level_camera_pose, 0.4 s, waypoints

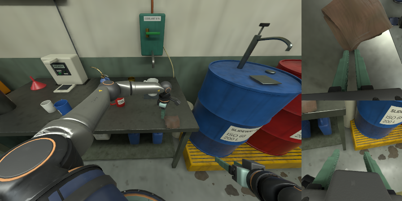R 289 422 144, 14 79 60, 97 0 -24, 54. L 84 521 464, 2 100 -1, -40 0 -92, 12. Camera 1396, 0 64 77, 100 0 0
R572605286514579560597500476054 L521630366502600499460500408012

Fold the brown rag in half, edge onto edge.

R572605286514578560597500477054 L521626366502600499452500412012
